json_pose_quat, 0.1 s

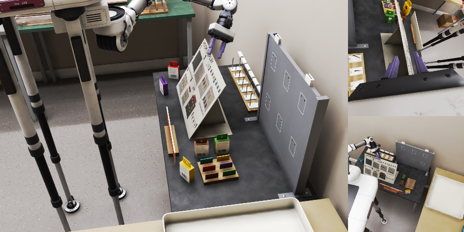R 670 -32 999, -48 -52 -70, -86 12 50, 40. Base. Camera 172 -1351 1769, 17 76 -62, 97 -26 -5
{"arm": {"position": [0.670, -0.032, 0.999], "rotation": [0.385, 0.664, -0.641, 0.007], "gripper": 0.040}, "base": [0.000, 0.000, 0.000]}

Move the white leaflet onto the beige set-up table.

{"arm": {"position": [0.663, -0.040, 0.988], "rotation": [0.388, 0.666, -0.638, 0.011]}}
